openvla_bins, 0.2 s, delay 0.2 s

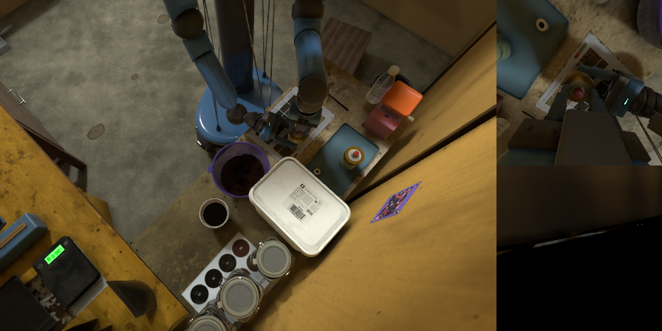R 167 -102 1008, 93 34 15, 29 -91 31, 55. L 170 -123 943, 0 32 95, -97 -23 8, 40. Base. Camera 952, 0 -33 -94

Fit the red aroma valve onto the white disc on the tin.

128 128 128 128 128 128 122 129 110 113 110 126 129 109 128 128 128
